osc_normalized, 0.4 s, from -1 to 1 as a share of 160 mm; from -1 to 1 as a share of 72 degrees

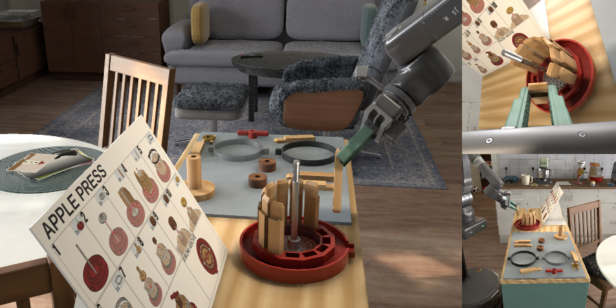R 447 126 177, 37 68 -63, 37 -73 -58, 23. Base. Camera 33 1027 561, 56 -75 -36, -80 -59 -1

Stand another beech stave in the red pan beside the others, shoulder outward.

[-0.019, 0.046, -0.025, -0.187, -0.194, 0.220, 1.00, 0.000, 0.000, 0.000]
